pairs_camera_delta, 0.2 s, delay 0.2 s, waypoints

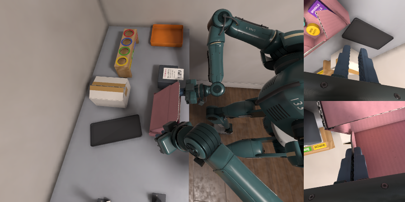R 100 -41 721, -91 4 40, -15 89 -43, 2. L 35 122 510, -37 16 92, -82 40 -40, 16. Base. Camera 756, -5 -42 -91

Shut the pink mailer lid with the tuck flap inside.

R: position x=+0 y=+0 z=+0 rotation rx=-0.1 ry=-0.3 rz=+0.2 grip=-2 | L: position x=-1 y=-99 z=+24 rotation rx=-16.6 ry=+23.0 rz=+21.4 grip=+48 | base forward=+1 left=+0 turn_left=+0.0
